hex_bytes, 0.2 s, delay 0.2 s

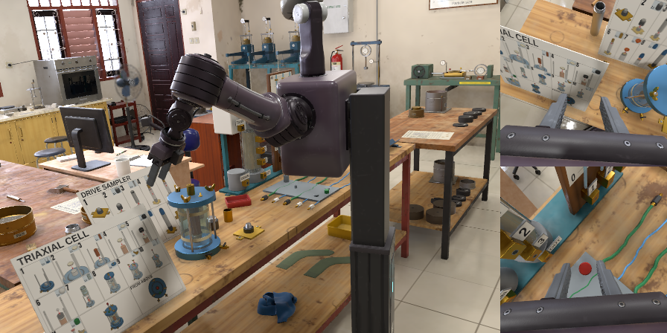R 125 581 2206, -6 89 46, 99 0 12, 39. L -299 383 1248, -46 87 19, 38 0 92, 50. Base. Camera 759, -2 28 96, 100 8 0

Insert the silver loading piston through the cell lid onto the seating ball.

7D480A85E800800800A5E8008008008008008008C7800800800
